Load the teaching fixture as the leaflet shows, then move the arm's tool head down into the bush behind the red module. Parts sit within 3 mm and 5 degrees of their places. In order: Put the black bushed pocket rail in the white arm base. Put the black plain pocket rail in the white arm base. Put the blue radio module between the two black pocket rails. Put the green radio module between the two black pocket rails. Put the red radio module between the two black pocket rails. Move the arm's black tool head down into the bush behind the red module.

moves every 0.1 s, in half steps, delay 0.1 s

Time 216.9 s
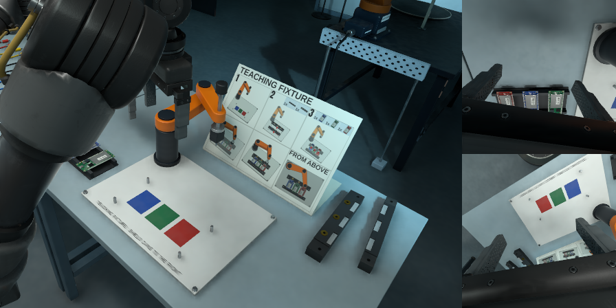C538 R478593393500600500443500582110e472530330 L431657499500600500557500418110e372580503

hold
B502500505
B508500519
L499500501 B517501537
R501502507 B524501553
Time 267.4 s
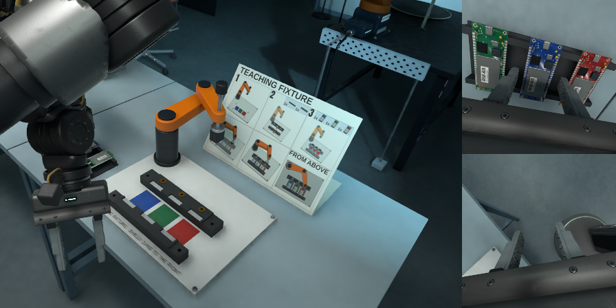C538 R451632340517586453406500467050e473528345 L402680476500600500423500564063e364578510

hold
hold
hold
L500500500500500500469
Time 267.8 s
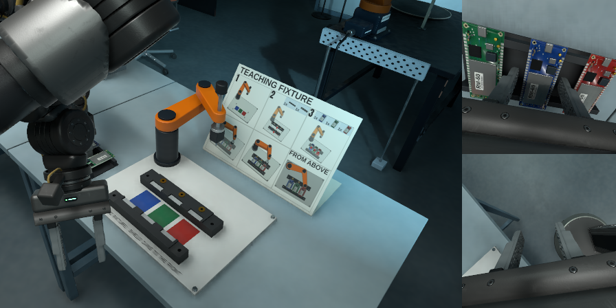C538 R451632340517586453406500467050e473528345 L402684476500600500423500564063e365581510

L500500500
hold
hold
hold
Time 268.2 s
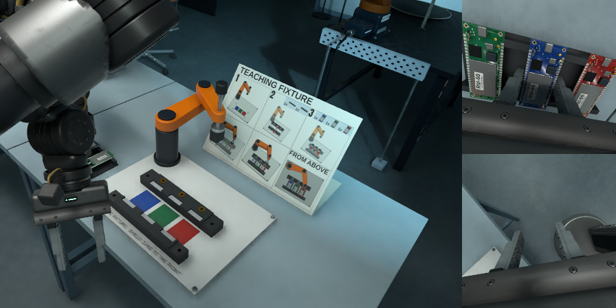C538 R451632340517586453406500467050e473528345 L402684476500600500423500564045e365581510

hold
L500494500
L500486500
L500474500
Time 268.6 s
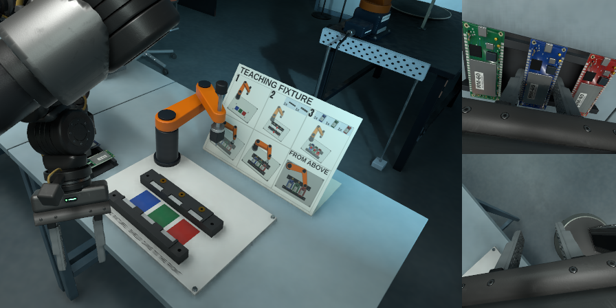C538 R451632340517586453406500467050e473528345 L402684476500600500423500564044e365580510

L498462499
L499458497
L498466499
L500480500
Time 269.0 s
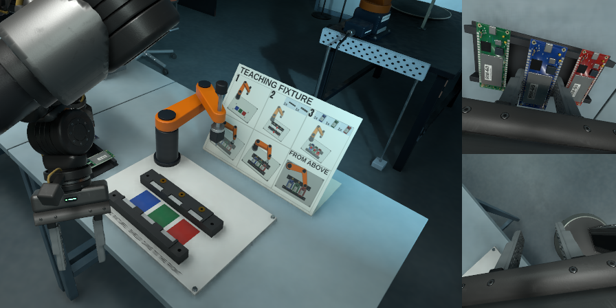C538 R451632340517586453406500467050e473528345 L402677475500600500423500564044e363577511

L500490500
hold
hold
hold
L505488496500508500500
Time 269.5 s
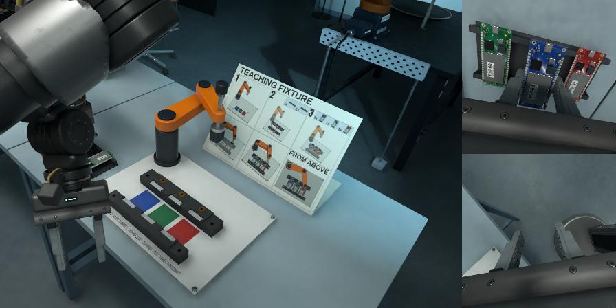C538 R451632340517586453406500467050e473528345 L402675476500600500423500564044e362576511

L512480489500520500500
L529480476500546500500e544484496
L545490463500572500500e572488491
L556494454500592500500e589490484
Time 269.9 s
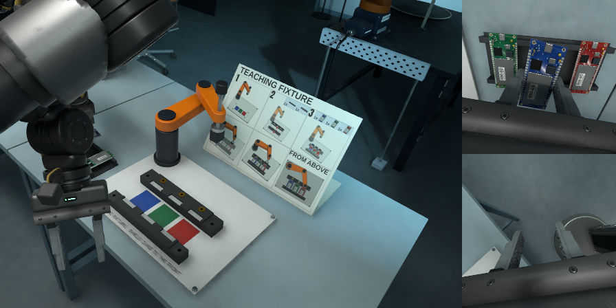C538 R451632341517586453406500467050e473528345 L406672473500600500439500579044e366574510

L563496449500600500500
L565496445500602500500
L563496444500604500500
L562496443500604500500
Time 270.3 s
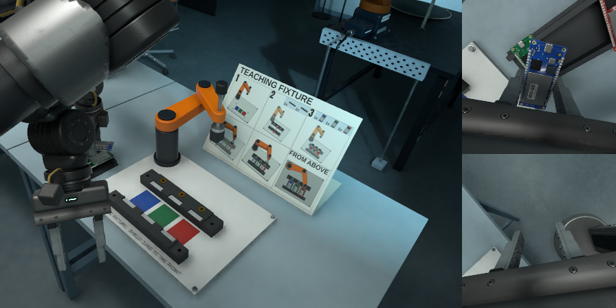C538 R451632340517586453406500467050e473528345 L418671462500600500504500600044e384573506

L563496444498604499500e585494459
L563496444498606499500e582488455
L563494444500606500500
L564494442500604500500
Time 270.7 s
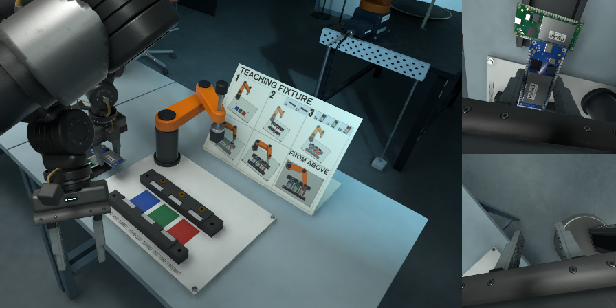C538 R451632340517586453406500467050e473528345 L431670451500600500570500572044e402572498

L564496442500604500500
L564496442498606499500
L564494442498606499500e564486440
L563494444500604500500
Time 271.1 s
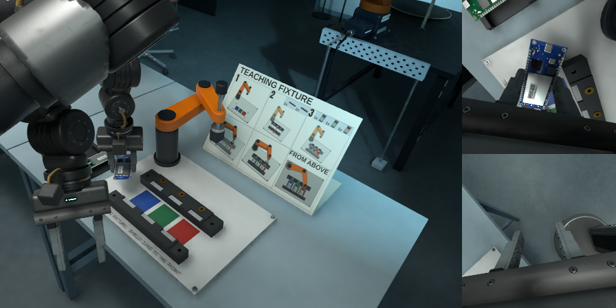C538 R451632340517586453406500467050e473528345 L444670440500600500600500507044e417571487

L562496446501602498500
L553508452500588500500
L540520464500568500500
L521528480500540500500
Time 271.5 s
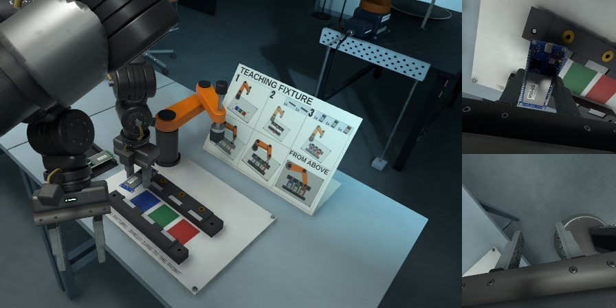C538 R451632340517586453406500467050e473528345 L456670430500600500583501445044e428569475

L509530494
L502528501
L499524502
hold
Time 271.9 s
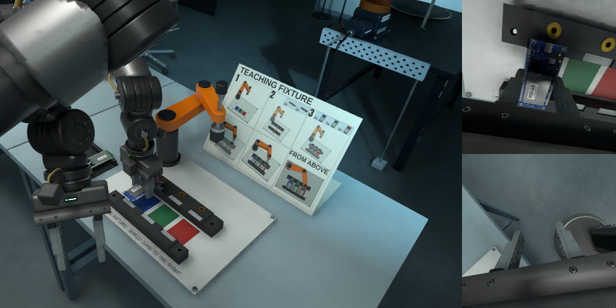C538 R451632341517586453406500467050e473528345 L457676428500600500576500435044e431573472

L500504497
L500500497
hold
hold
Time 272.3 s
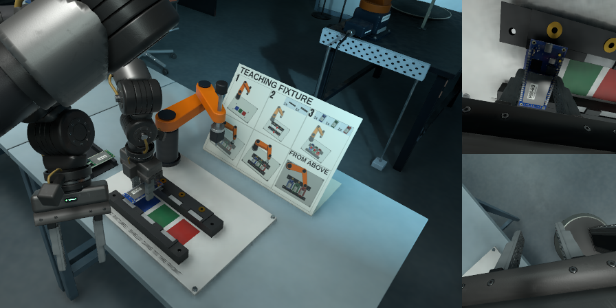C538 R451632340517586453406500467050e473528345 L458677428500600500576500435044e431574471

L500506493492500494500
L503512485488500489500
L502512490
L502510497495502497500
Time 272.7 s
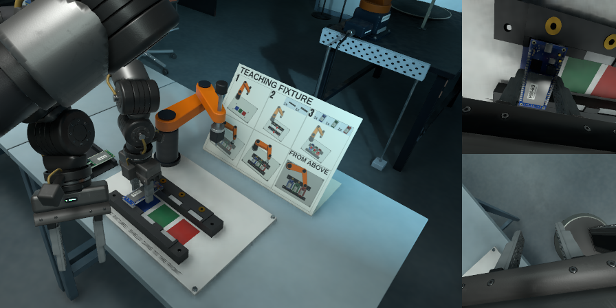C538 R451632340517586453406500467050e473528345 L458679426504600495576494436044e430576474

L504506505
L504504508
L499502509
L496504512504500501500
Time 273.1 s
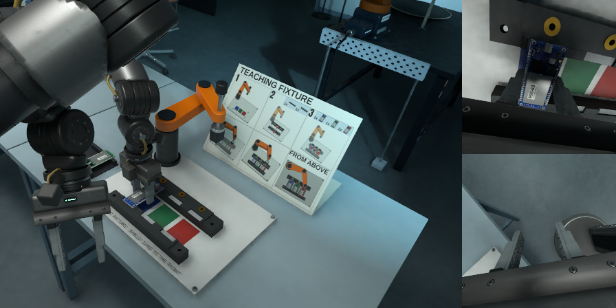C538 R451632340517587453406500467050e473528345 L458680427505600494576492435044e429577475

L496508509508500506500
L498508506511500508500
L499506504510500507500
L499504504
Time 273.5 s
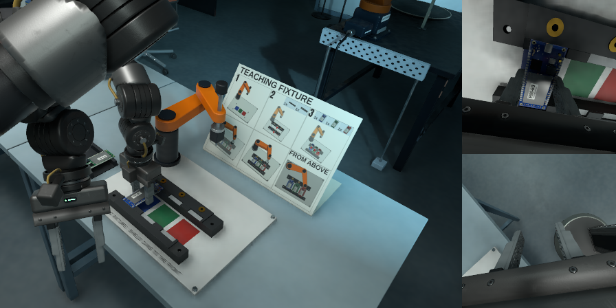C538 R451632340517586453406500467050e473528345 L458680427501600499576498435044e431577472

hold
hold
L499504504500500500516
hold
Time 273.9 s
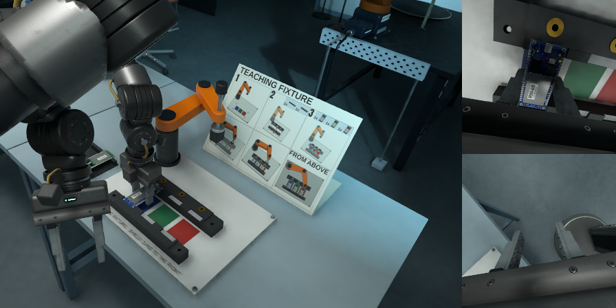C538 R451632340517586453406500467050e473528345 L458680427500600499576499435044e432577471

hold
hold
hold
hold
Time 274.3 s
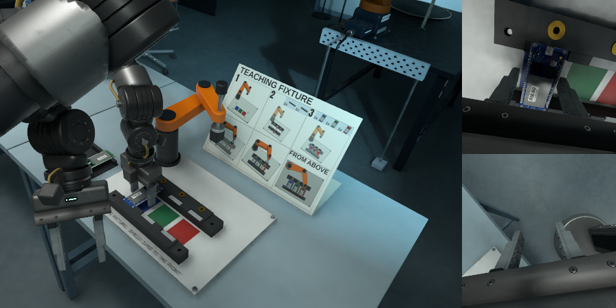C538 R451632341517586453406500467050e473528345 L458681428500600500576499435060e431577471

L498490499
L500476500
L497458505500490500500
L488440511500470500500
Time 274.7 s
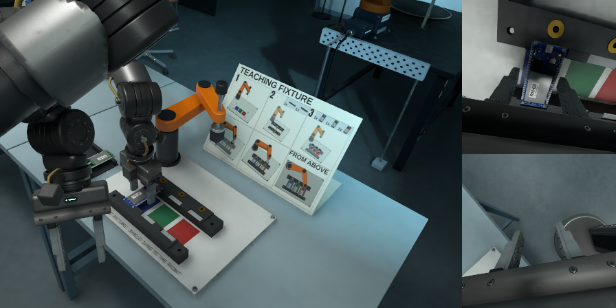C538 R451632340517586453406500467050e473528345 L457678428500600500576499436060e431576472

L472446522500444500505e476462527
L460470533500416500500
L451494542500398500500
L450500543500392500497
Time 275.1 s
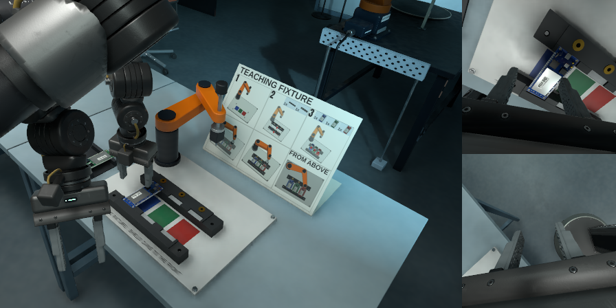C538 R451632340517586453406500467050e473528345 L453670432501600500594499466065e426569478

L449502545500392500500
L448502544499390502500
L449502542499390502500e451504542
L449500542500390500500
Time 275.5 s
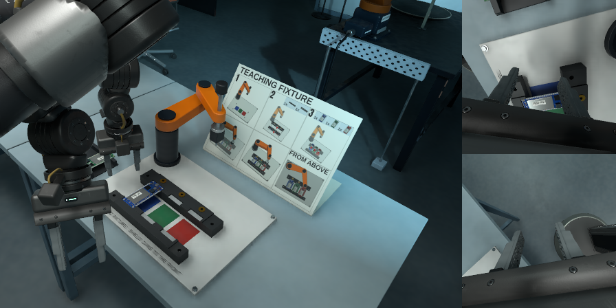C538 R451632340517586453406500467050e473528345 L443670441501600500592499539062e417572488

L449500545502392501500
L448502544500392500500
L450500543500392500500
L449500542500390500500e439502538
